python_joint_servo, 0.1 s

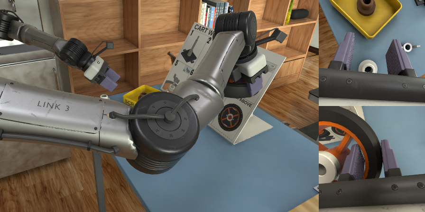R joints 71 29 -55 72 -130 84 32, 726 -246 233, 47 -1 -88, -1 -100 0, 31. L joints 49 56 -73 117 -150 42 43, 526 196 84, 66 -40 -64, -52 -85 -1, 54. Torso joints 382. Base. Camera 187 -687 556, 45 73 -52, 86 -50 4
right.servo_j([1.246, 0.510, -0.962, 1.251, -2.269, 1.468, 0.562])
right.gripper.move(0.031)
left.servo_j([0.851, 0.972, -1.270, 2.040, -2.614, 0.741, 0.749])
left.gripper.move(0.054)
torso.move(0.382)
base.move(0.000, 0.000, 0.000)

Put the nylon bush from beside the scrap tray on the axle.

right.servo_j([1.247, 0.511, -0.956, 1.248, -2.263, 1.466, 0.561])
right.gripper.move(0.000)
left.servo_j([0.806, 1.035, -1.269, 2.098, -2.642, 0.703, 0.764])
